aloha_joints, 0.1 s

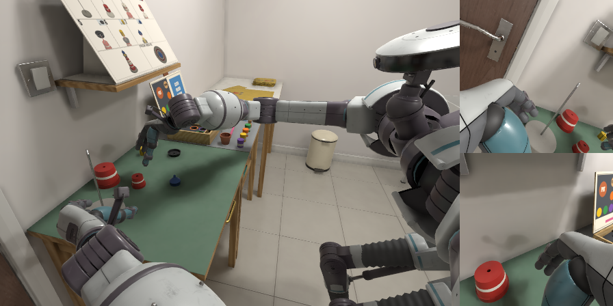R joints 113 26 -71 94 33 -93 117, 925 -29 916, 38 31 -87, 64 -77 0, 92, tips 21 2 153, 30 114 155, 6 114 154. L joints 126 72 -96 102 111 -18 46, 830 281 945, 16 -85 -50, -98 -18 -2, 92, tips 21 -2 153, 30 -114 155, 6 -114 154. Torso joints 285. Base. Camera 455 647 1359, 19 -85 -49, -97 -23 3
[2.192, 1.249, -1.682, 1.788, 1.934, -0.313, 0.799, 0.77, 0.021, -0.002, 0.153, 0.030, -0.114, 0.155, 0.006, -0.114, 0.154, 1.967, 0.462, -1.237, 1.638, 0.584, -1.627, 2.046, 0.77, 0.021, 0.002, 0.153, 0.030, 0.114, 0.155, 0.006, 0.114, 0.154, 0.285, 0.000, 0.000, 0.000]

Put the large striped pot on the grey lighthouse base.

[2.194, 1.253, -1.681, 1.793, 1.932, -0.313, 0.801, 0.77, 0.021, -0.003, 0.153, 0.030, -0.113, 0.155, 0.006, -0.114, 0.154, 1.968, 0.463, -1.236, 1.644, 0.584, -1.630, 2.048, 0.77, 0.021, 0.003, 0.153, 0.030, 0.114, 0.154, 0.006, 0.114, 0.154, 0.285, 0.049, 0.014, 0.001]
